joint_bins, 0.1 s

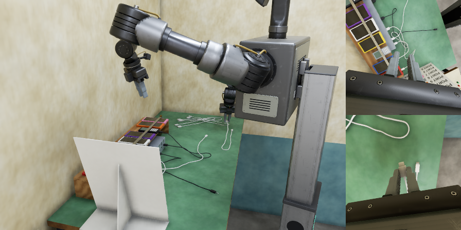R joints 61 68 -97 87 -52 -26 166, 437 -599 76, 15 -27 -95, -87 -49 0, 15. L joints 116 31 -110 96 -69 35 44, 528 185 422, -13 -29 -95, -91 41 0, 20. Torso joints 922. Base. Camera -182 1120 732, 49 -81 -33, -86 -52 0

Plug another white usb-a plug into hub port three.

128 128 128 132 129 126 123 0 128 128 128 128 128 128 128 46 128 128 128 128
